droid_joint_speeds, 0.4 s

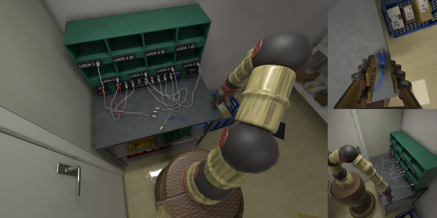R joints 38 14 39 97 10 21 -34, 464 -318 851, 14 -4 -99, -23 -97 0, 26. Torso joints 223. Base. Camera 41 170 1698, 48 -13 -87, -26 -97 0

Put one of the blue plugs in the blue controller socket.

[0.01, 0.09, 0.06, -0.05, 0.06, -0.08, -0.07, 1.00, 0.000, 0.000, 0.000, 0.000]
